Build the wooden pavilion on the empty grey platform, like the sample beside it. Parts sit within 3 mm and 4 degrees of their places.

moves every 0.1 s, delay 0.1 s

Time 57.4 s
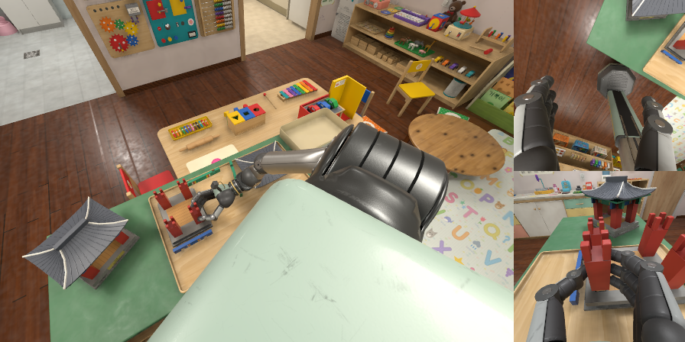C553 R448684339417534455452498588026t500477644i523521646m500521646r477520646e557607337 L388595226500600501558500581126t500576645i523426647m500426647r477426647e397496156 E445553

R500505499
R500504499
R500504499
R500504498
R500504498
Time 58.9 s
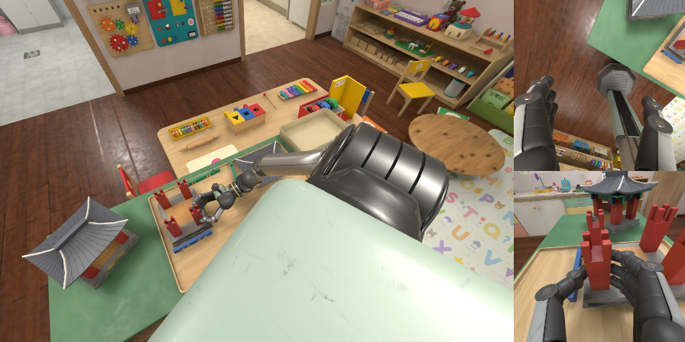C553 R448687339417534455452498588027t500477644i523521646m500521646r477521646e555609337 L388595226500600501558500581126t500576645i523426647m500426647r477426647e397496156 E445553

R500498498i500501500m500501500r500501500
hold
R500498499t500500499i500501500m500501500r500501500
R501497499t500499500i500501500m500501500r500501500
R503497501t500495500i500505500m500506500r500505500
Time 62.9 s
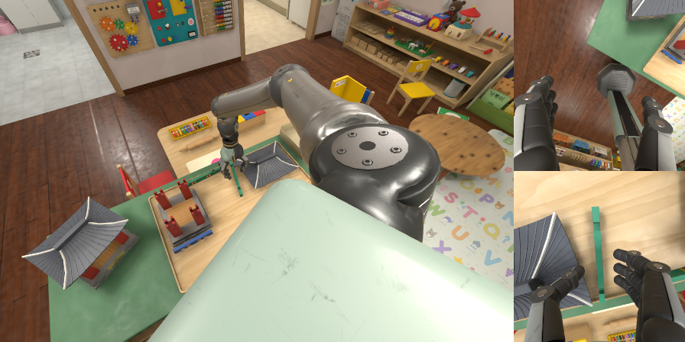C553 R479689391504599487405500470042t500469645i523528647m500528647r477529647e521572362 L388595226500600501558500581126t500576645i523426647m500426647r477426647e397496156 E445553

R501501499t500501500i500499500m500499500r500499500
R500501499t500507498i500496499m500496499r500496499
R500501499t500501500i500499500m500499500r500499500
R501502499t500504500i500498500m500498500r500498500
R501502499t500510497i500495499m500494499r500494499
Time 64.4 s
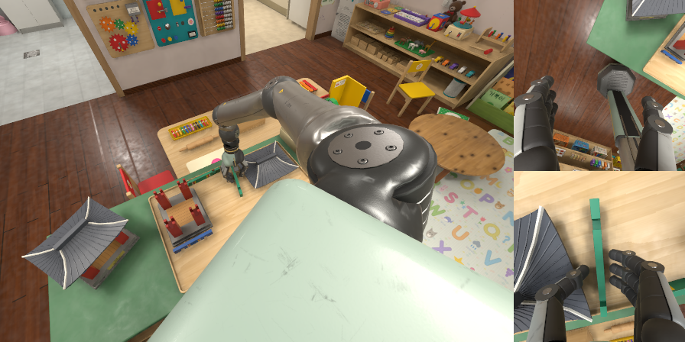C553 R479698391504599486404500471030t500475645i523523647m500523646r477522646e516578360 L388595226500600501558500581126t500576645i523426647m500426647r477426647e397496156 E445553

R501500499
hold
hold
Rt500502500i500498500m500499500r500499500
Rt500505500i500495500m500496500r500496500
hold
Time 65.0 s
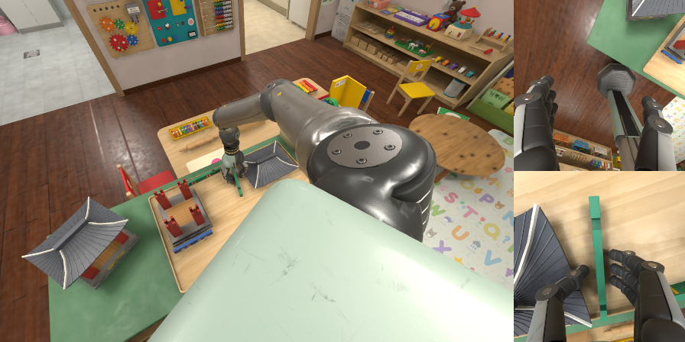C553 R479699391504599486404500471029t500476645i523522647m500523646r477522646e515579359 L388595226500600501558500581126t500576645i523426647m500426647r477426647e397496156 E445553

Rt500505500i500495500m500496500r500496500
Rt500505500i500495500m500496500r500496500
Rt500505500i500495500m500496500r500496500
Rt500505500i500495500m500496500r500496500
Rt500505500i500494500m500496500r500496500
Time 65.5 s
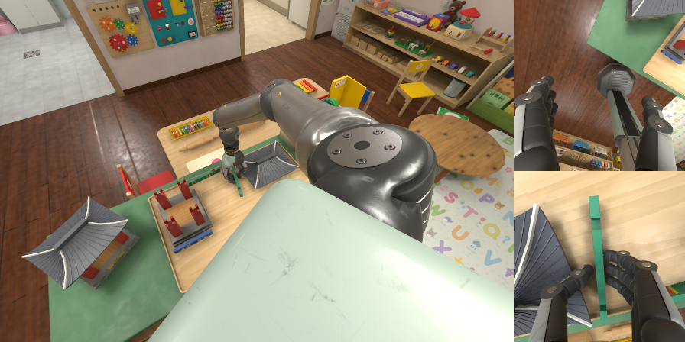C553 R479699391504599486404500471016t500483645i523515647m500517646r477516646e515579359 L388595226500600501558500581126t500576645i523426647m500426647r477426647e397496156 E445553

Rt500505500m500496500r500496500
Rt500502500i500499499m500496500r500496500
Rt500499500m500496500r500496500
Rt500506497i500495498m500499499r500498499
Rt500516493i500490497m500495497r500494497
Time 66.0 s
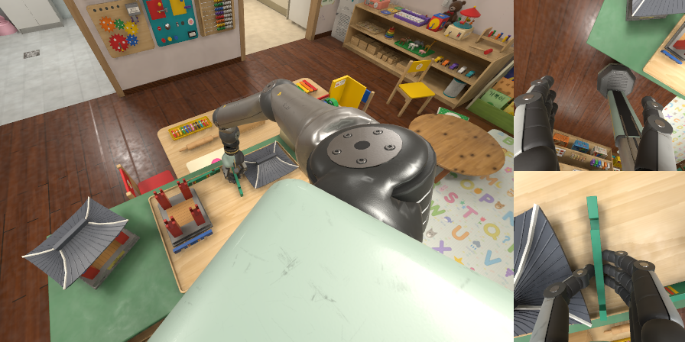C553 R479699391504599486404500471010t500485645i523512646m500512647r477512647e515579359 L388595226500600501558500581126t500576645i523426647m500426647r477426647e397496156 E445553

Rt500524488i500487496m500491496r500491496
R501498499t500524488i500487495m500489496r500489495
R500492499r500488495
R499484498t500521489
R494473493500499500500m500490496
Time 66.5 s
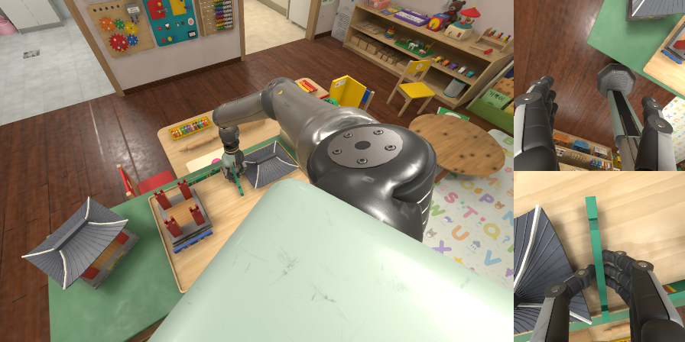C553 R479697391504599486404500471007t500488644i523511647m500512646r477513646e516578360 L388595226500600501558500581126t500576645i523426647m500426647r477426647e397496155 E445553

R487465486t500520490
R476461476500497500500
R465461468500496501500
R460465464500496501500e485485502
R458467462499496500500e478487499
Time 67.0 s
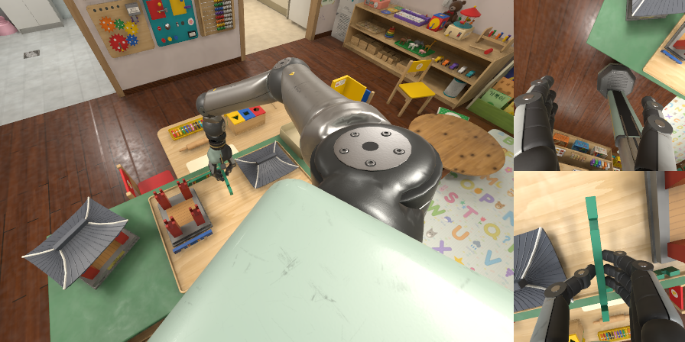C553 R466679380503599487406499466007t500488644i523511647m500512646r477513646e520569363 L388595226500600501558500581126t500576645i523426647m500426647r477426647e397496156 E445553

R457470460499495500500t500519490i500488495m500491496r500489495e472490497
R455472459499495501500
R456475460499495501500
R456478459499495501500e462491489
R455482459499495501500e457488486
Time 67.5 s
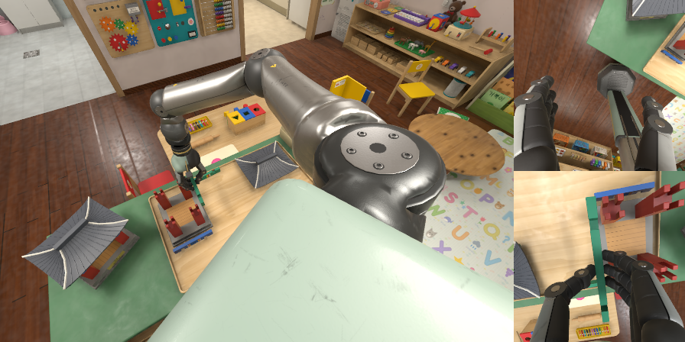C553 R441665360503599486409497458007t500488644i523511647m500512646r477512646e507563362 L388595226500600501558500581126t500576645i523426647m500426647r477426647e398496156 E445553

R454487459499495501500e454492482
R462496465500496501500
R470503472500497501500
R484509483
R492510491
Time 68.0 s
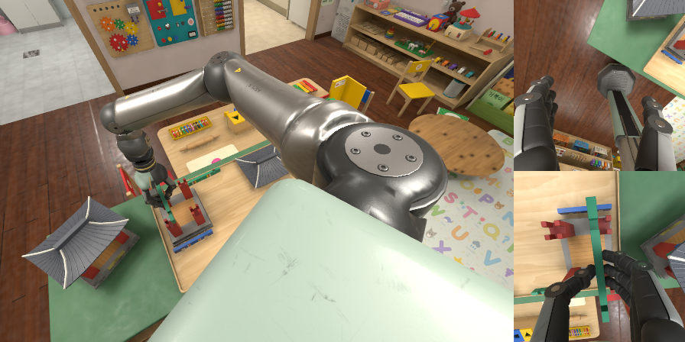C553 R421662342503599486413496451007t500488644i523511647m500512646r477513646e487561354 L388595226500600501558500581126t500576645i523426647m500426647r477426647e398495156 E445553

R499508498
R501505499
hold
R501500500
hold
hold
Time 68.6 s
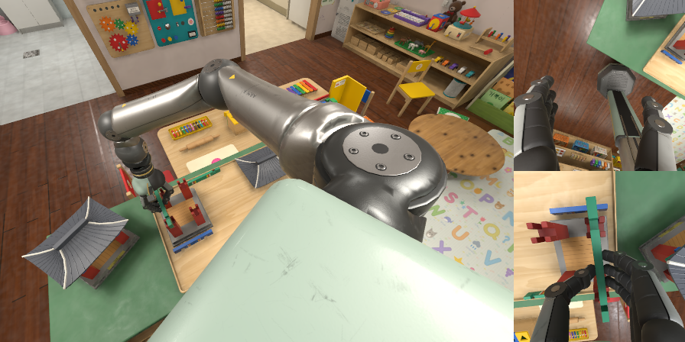C553 R419665341503599486413495451007t500488644i523511647m500512646r477513646e484563352 L388595226500600501558500581126t500576645i523426647m500426647r477426647e398496156 E445553

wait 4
R502499500
hold
hold
R501499500
hold
R500501500499501500500
R499503501499502500500
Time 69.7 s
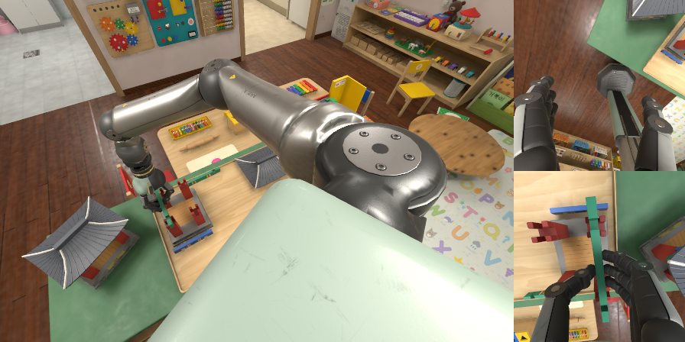C553 R419665341503599486413495451007t500488644i523511647m500512646r477513646e484563352 L388595226500600501558500581126t500576645i523426647m500426647r477426647e398496156 E445553

R500504501499502500500
R501504500
R501504500
R502504500
R502504500
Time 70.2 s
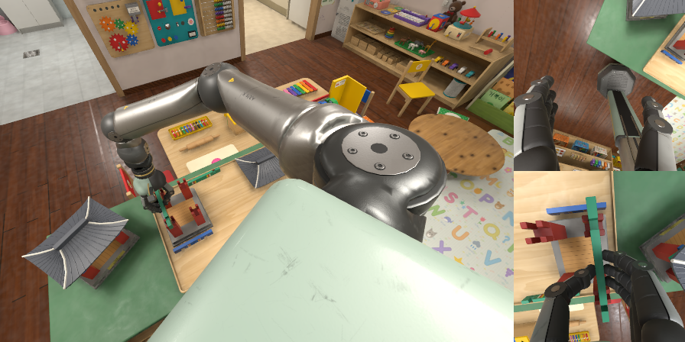C553 R419668341502599484412495454007t500488644i523511647m500512646r477513646e483565351 L388595226500600501558500581126t500576645i523426647m500426647r477426647e398496156 E445553

R501504500
R501504499
R501504499
R501504500
R501504500
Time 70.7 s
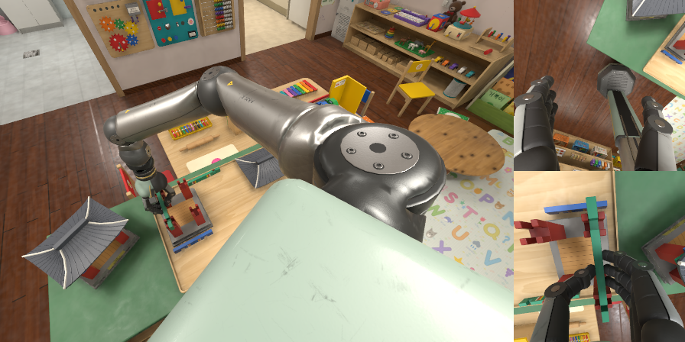C553 R419670341503599484412495454007t500488644i523511647m500512646r477512646e483567350 L388595226500600501558500581126t500576645i523426647m500426647r477426647e398496156 E445553

R501505499
R501505499
R502504500
R502503500
R502502500
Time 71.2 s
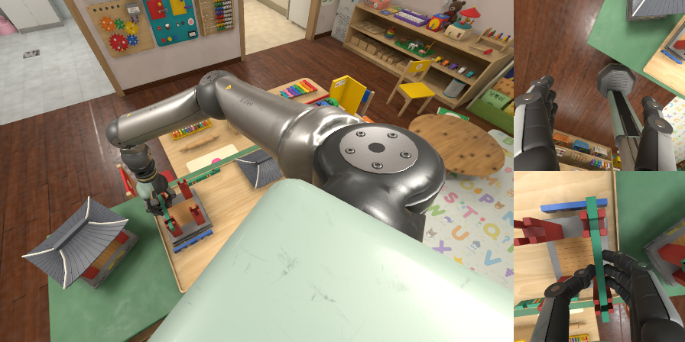C553 R419673341503599484412495454007t500488644i523511647m500512646r477512646e482568349 L388595226500600501558500581126t500576645i523426647m500426647r477426647e398496156 E445553

hold
Rt500520490i500487495m500490496r500488495
hold
Rt500515493i500490496m500492497r500491496
Rt500505498i500497499m500497499r500497499
R501500500t500499500i500501500m500501500r500501500
hold
R502499500i500501500m500501500r500501500
Rt500499500i500501500m500501500r500501500
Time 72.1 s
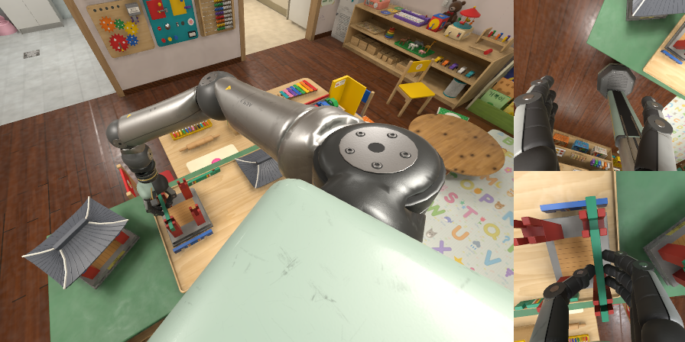C553 R419674342503599484412495454010t500486645i523512647m500513646r477514646e482568349 L388595226500600501558500581126t500576645i523426647m500426647r477426647e398496156 E445553

R501498500t500497500i500503500m500503500r500503500
R501495499t500492500i500509500m500508500r500507500
R502491499t500489499i500510499m500509500r500509500
R502480501501499500500t500492500r500507500
R503469505501495500500r500503500
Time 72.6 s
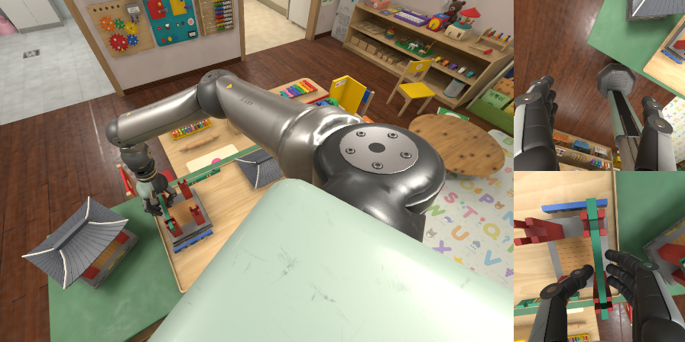C553 R419672342503599484412495454022t500480645i523519647m500519646r477519646e483567350 L388595226500600501558500581126t500576645i523426647m500426647r477426647e398496156 E445553

R508463518501482501500i500501500
R515465532502469501500e504468507
R518477541503461502500
R519490545504457503500
R520502546504456503500
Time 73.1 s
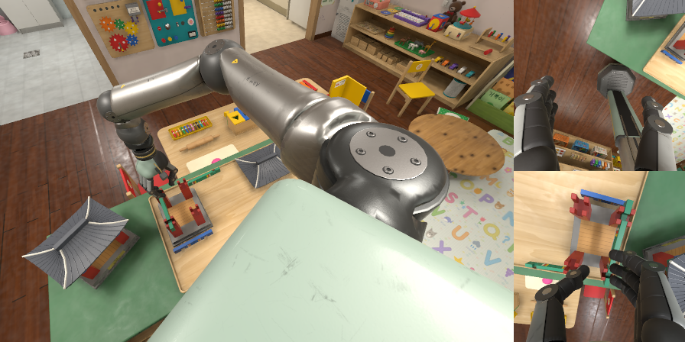C553 R424656354506599490437496422030t500476645i523523646m500523646r477523646e486554355 L388595226500600501558500581126t500576645i523426647m500426647r477426647e398496156 E445553

R519510545503457503500
R519518544502457504500
R519525542501458505500
R518534540501461504500
R515541535501465504500e499530496
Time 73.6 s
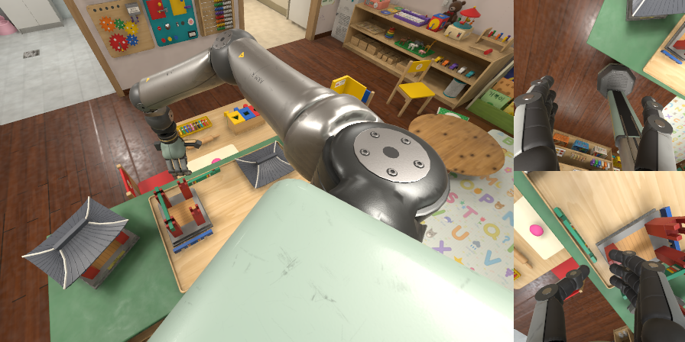C553 R434663378504600499513498401030t500476645i523523646m500523646r477523646e492553357 L388595226500600501558500581126t500576645i523426647m500426647r477426647e398496156 E445553

R510544525500474503500e493537490
R508543516500483502500e488537486
R504533507501491502500
R502522501501497501500
R501511499
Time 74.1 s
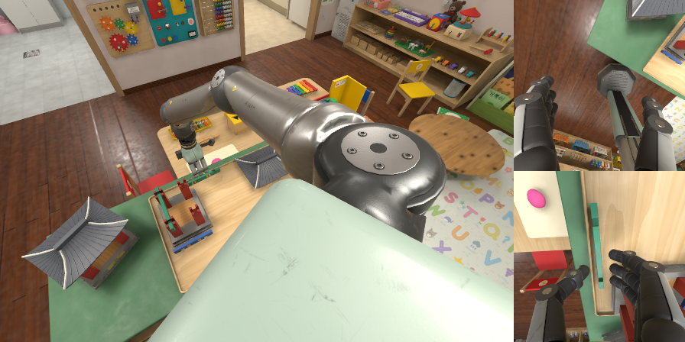C553 R440685391500600500553499415030t500476645i523523646m500523646r477523646e489569353 L388595226500600501558500581126t500576645i523426647m500426647r477426647e398496155 E445553

hold
hold
hold
hold
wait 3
R502499498
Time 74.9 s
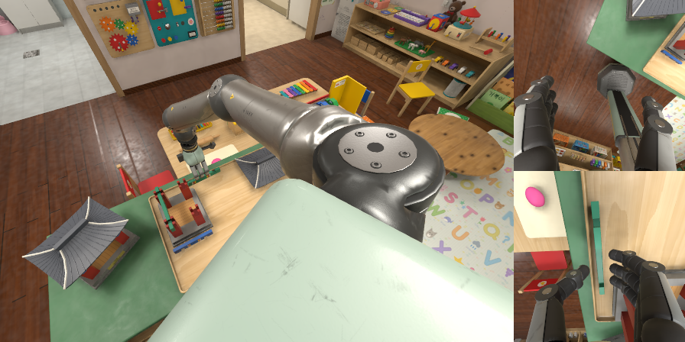C553 R439688391500600500553500415030t500476645i523523646m500523646r477523646e488572352 L388595226500600501558500581126t500576645i523426647m500426647r477426647e398496155 E445553

hold
hold
hold
R501505499
R501512498
R501518497
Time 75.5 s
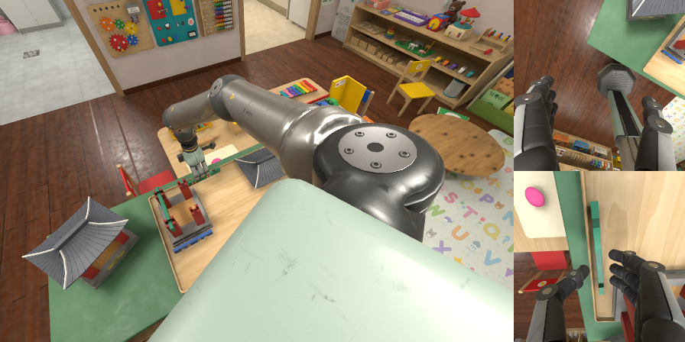C553 R439689391500600500553500415030t500476645i523523646m500523646r477523646e487572351 L388595226500600501558500581126t500576645i523426647m500426647r477426647e398496156 E445553

R500519499
R501516498
R502510498
R501504499500501501500
hold
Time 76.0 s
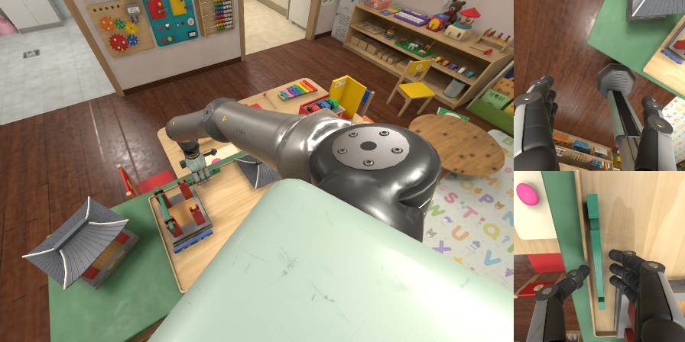C553 R440698391500600500553500415030t500476645i523523646m500523646r477523646e483582344 L388595226500600501558500581126t500576645i523426647m500426647r477426647e398496156 E445553

hold
hold
Rt500500501i500499500
Rt500504500i500496500m500496500r500496500
hold
Rt500504500i500496500
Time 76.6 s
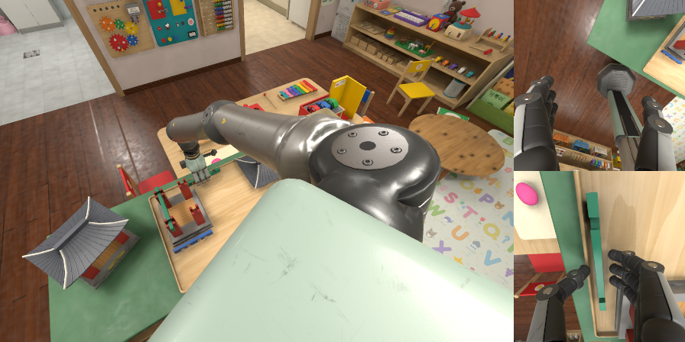C553 R439698391499600500553500415027t500477645i523521646m500522646r477521646e483582344 L388595226500600501558500581126t500576645i523426647m500426647r477426647e398496156 E445553

Rt500504500i500496500m500496500r500496500
Rt500504500i500496500r500496500
Rt500504500i500496500m500496500r500496500
Rt500504500i500496500m500496500r500496500
Rt500499500i500496500r500496500
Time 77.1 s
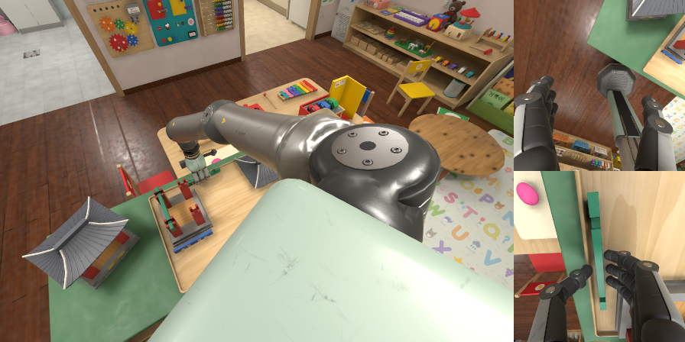C553 R439698391499600500553501415018t500481645i523515646m500517646r477516646e483582344 L388595226500600501558500581126t500576645i523426647m500426647r477426647e398496156 E445553

Rt500499500i500496500m500496500r500496500
Ri500496500m500496500r500496500
Rr500496500
Rt500501500i500501500m500501500r500501500
R503500498t500508498i500497499m500498499r500498499
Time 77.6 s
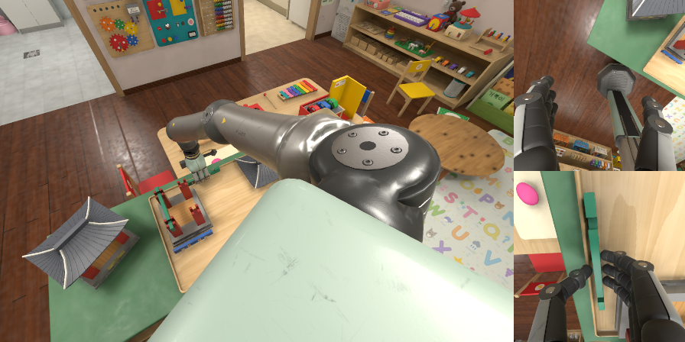C553 R439698391499600500553500415014t500480645i523511646m500512646r477511646e483582344 L388595226500600501558500581126t500576645i523426647m500426647r477426647e398496156 E445553

Rt500517493i500493497m500494497r500494497
Rt500525488i500488495m500488495r500488495
Rt500526487i500488495m500489496r500488495
hold
R504498496r500491496
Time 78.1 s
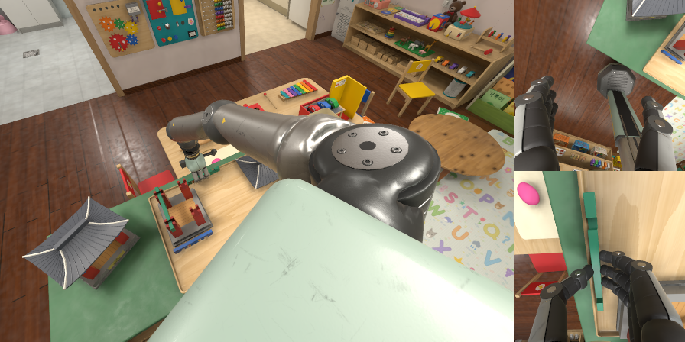C554 R439698391499600500553501415007t500483644i523508645m500508644r477507645e483582344 L388595226500600501558500581126t500576645i523426647m500426647r477426647e398496155 E445553

R504492496
R504483496
R503469496500502500500i500489495r500490496
R503458494500506499500
R502449487499515499500
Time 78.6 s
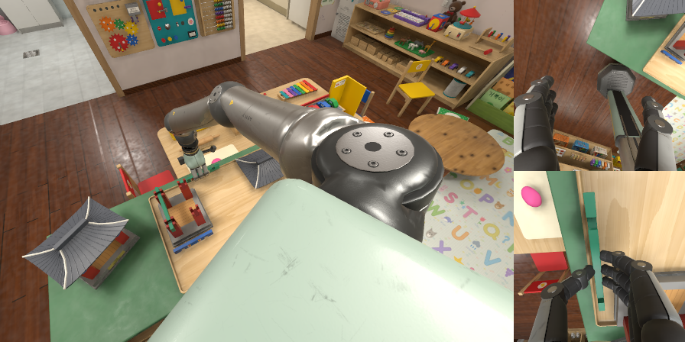C553 R439689390499600500550500414006t500485643i523508646m500509645r477509645e487575350 L388595226500600501558500581126t500576645i523426647m500426647r477426647e398496155 E445553

R501447478499526499500
R500452470499535499500t500522489i500488494m500490495r500488494
R501462464498541499500e520484510
R501471461498545500500e515492508
R501479461498547500500e513499505
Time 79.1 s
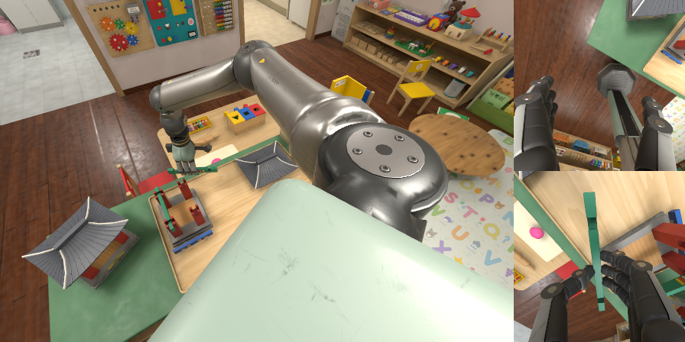C553 R439665376500600499494499400006t500485643i523509646m500509645r477509645e502559361 L388595226500600501558500581126t500576645i523426647m500426647r477426647e398496155 E445553

R501486461498548500500
R501492461498547500500
R500498466498540501500
R500502474498532501500
R501505482499522500500
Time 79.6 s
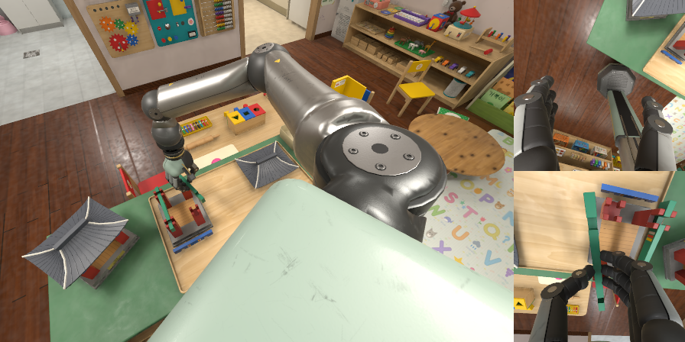C553 R438661357496600498424496435006t500485643i523509646m500509645r477509645e508561363 L388595226500600501558500581126t500576645i523426647m500426647r477426647e398496156 E445553

R501506489499513500500
R501504494499506500500
R501503497500503500500
hold
R501501499
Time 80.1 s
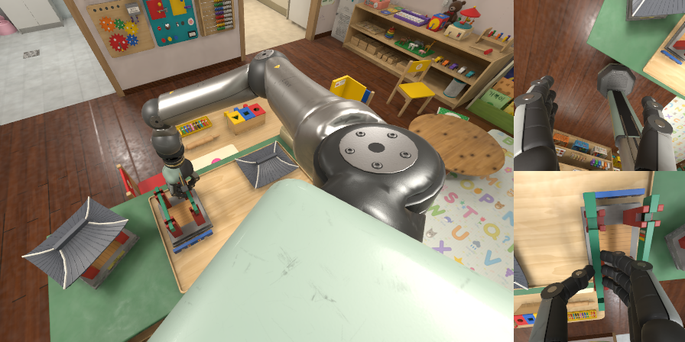C553 R438663352496600498413495451006t500485643i523509646m500509645r477509645e509564362 L388595226500600501558500581126t500576645i523426647m500426647r477426647e398496156 E445553

hold
hold
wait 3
R500501499
R499503498501500501500
R499504497
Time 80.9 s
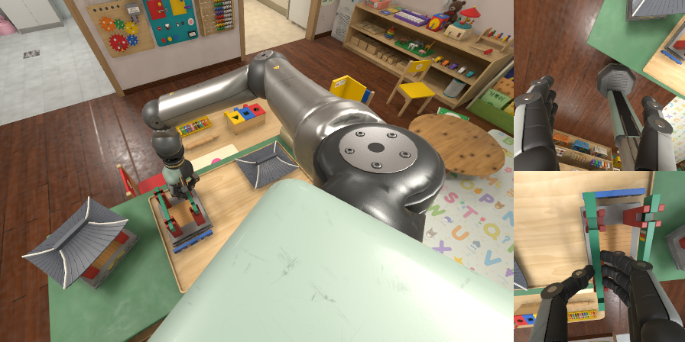C553 R438664352495600498413495450006t500485643i523509646m500509645r477509645e508564362 L388595226500600501558500581126t500576645i523426647m500426647r477426647e398496156 E445553

R500504498
R501504499t500521490i500487494m500489495r500488494
R501504500
R501504500
R501505499
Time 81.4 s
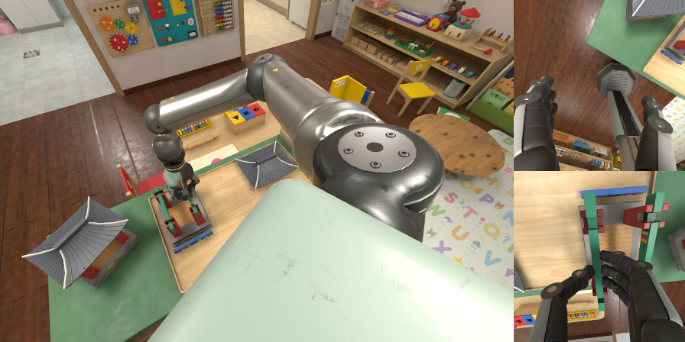C553 R438667352495600499413495450006t500485643i523509646m500509645r477509645e508566362 L388595226500600501558500581126t500576645i523426647m500426647r477426647e398496156 E445553

R501505499
R501504499
R501504499
R501504499
R501504500
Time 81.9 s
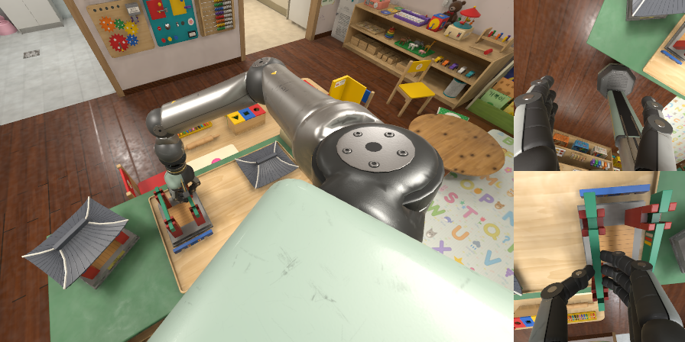C553 R438670352495600499413495450006t500485643i523509646m500509645r477509645e508567361 L388595226500600501558500581126t500576645i523426647m500426647r477426647e398496156 E445553

R501504500e496499499
R501504500
R500503500
R501503499
R501502499
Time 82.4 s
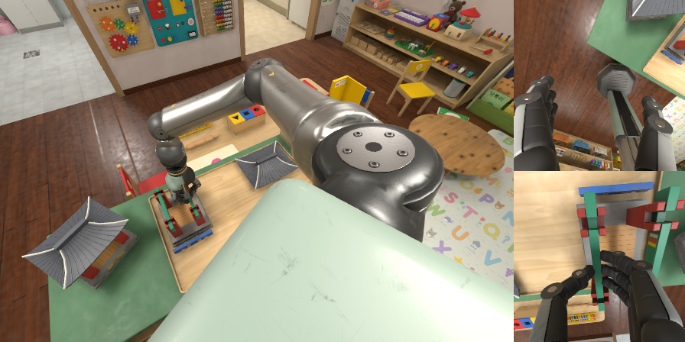C553 R438672352495600499413495450006t500485643i523509646m500509645r477509645e507568361 L388595226500600501558500581126t500576645i523426647m500426647r477426647e398496156 E445553

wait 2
Rt500520491r500488495
Rt500510496i500494497m500495498r500494498
R501500499t500499500i500500501m500500501r500500501
R501499499i500501500m500501500r500501500
Ri500501500m500501500
R501499500t500500499i500501499m500501499r500501499
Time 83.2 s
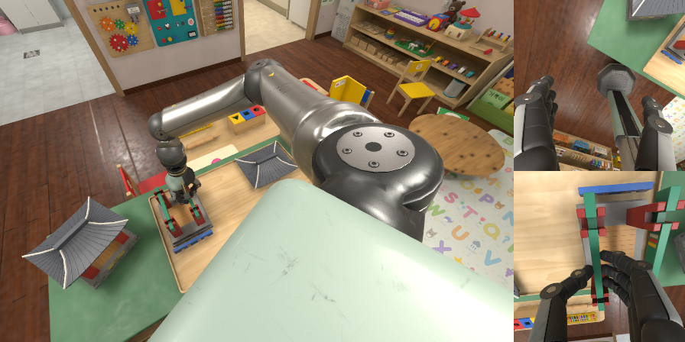C553 R437672352495600499413495450010t500483644i523510646m500510645r477510646e506568361 L388595226500600501558500581126t500576645i523426647m500426647r477426647e397496156 E445553

R501498499t500499500i500502500m500502500r500502500
R501495499t500495500i500506500m500507500r500507500
R501491499t500493501i500510501m500509501r500509501
R502485495501494499500m500508501r500508501
R503481489502485498500t500497501
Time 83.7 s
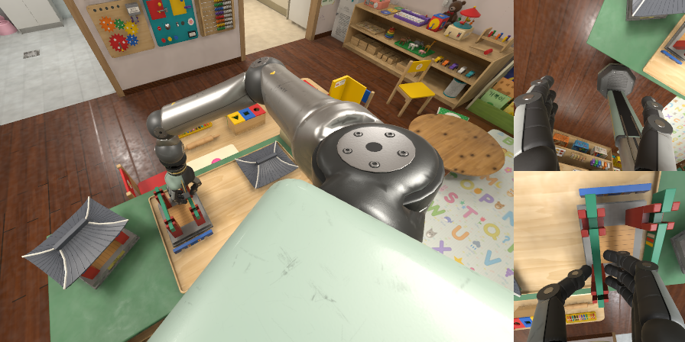C553 R438670352495600499414495449021t500478644i523517646m500517645r477517646e507567361 L388595226500600501558500581126t500576645i523426647m500426647r477426647e398496156 E445553

R505483478504471496500m500503501r500503501
R506489469506460494500t500501500
R507495464507455494500t500501500e474491492
R507500464508454496500e472486491
R508506466509455497500e472487490
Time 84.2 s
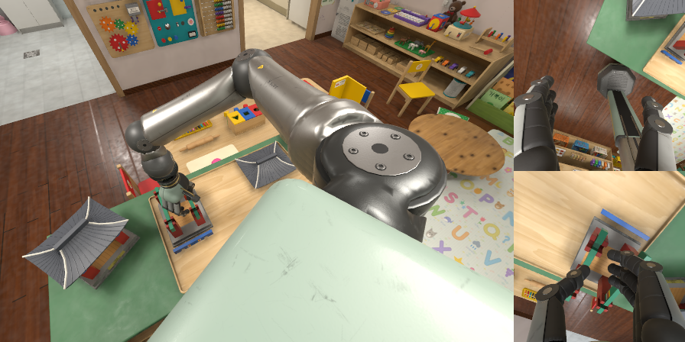C553 R440664338502600508462508408026t500477645i523521647m500520646r477520647e500562360 L388595226500600501558500581126t500576645i523426647m500426647r477426647e398496156 E445553

R508512467509456499500
R508522467508457500500
R508531470507461501500
R507538477506470502500
R504540485504481502500
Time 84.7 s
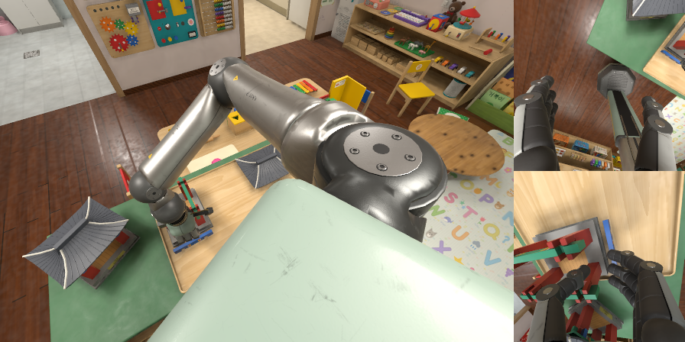C553 R443676321491597521537523410026t500477645i523521647m500521646r477521647e488564354 L388595226500600501558500581126t500576645i523426647m500426647r477426647e398496156 E445553

R502533492501490501500
R502523497500496501500
R501511500500499501500
hold
hold
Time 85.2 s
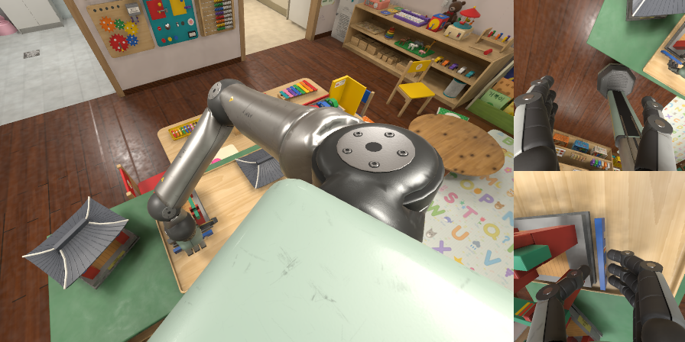C553 R443689318487597522549526417026t500477645i523521647m500521646r477521647e487573351 L388595226500600501558500581126t500576645i523426647m500426647r477426647e398496156 E445553

hold
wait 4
R502501502t500503500i500497500m500497500r500497500
R503502504500501500500i500498500m500499500r500498500
R503503503t500511496i500494498m500494498r500493498
R502502501t500501500i500498500m500498500r500498500
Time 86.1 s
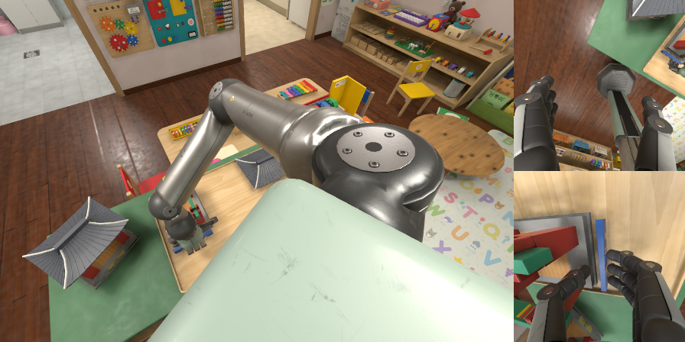C553 R444690319487597522548526416023t500479645i523519647m500519646r477519647e487573351 L388595226500600501558500581126t500576645i523426647m500426647r477426647e398496156 E445553

R501502500t500505499i500497499m500497499r500497499
R501503500t500509497i500494499m500495499r500494499
R501503499t500499501i500500501m500501500r500501500
R501502500t500497502i500502501m500502501
R501502500r500504501
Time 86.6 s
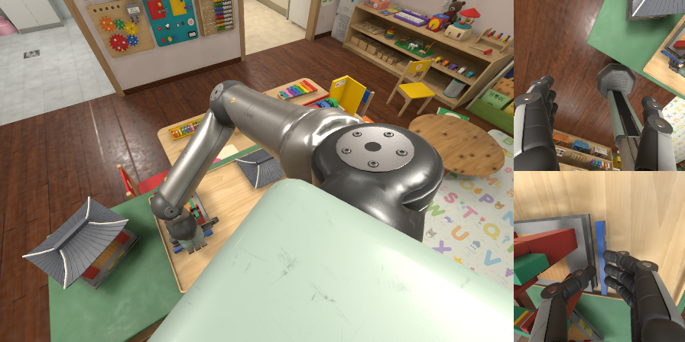C553 R444691320487597522548526416010t500487642i523514646m500514645r477513646e488574351 L388595226500600501558500581126t500576645i523426647m500426647r477426647e398496156 E445553

R501504500
R501511499
R501517499
R501515500t500499500
R501510500
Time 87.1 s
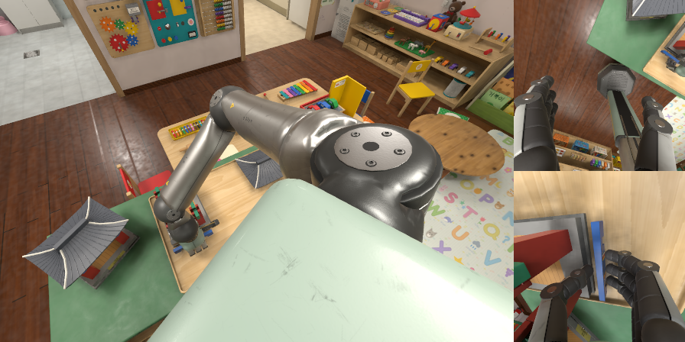C553 R444696320487597523548526416018t500482645i523517647m500517646r477517646e487578349 L388595226500600501558500581126t500576645i523426647m500426647r477426647e397496156 E445553

R501505500
hold
hold
Rt500498500
Rt500501500i500498500m500499500r500499500
Rt500504500i500495500m500496500r500495500
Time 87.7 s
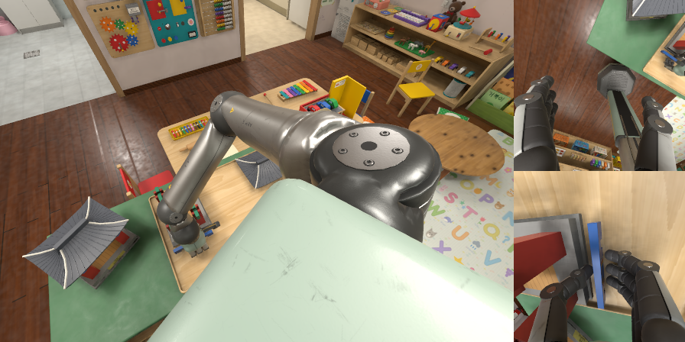C553 R444699320487597523548526416018t500482645i523517647m500517646r477517646e487579349 L388595226500600501558500581126t500576645i523426647m500426647r477426647e397496156 E445553

hold
Rt500504500i500495500m500495500r500495500
Rt500504500i500496500m500495500r500496500
Rt500501500i500499500m500501500r500499500
Rt500510496i500495498m500496498r500495498
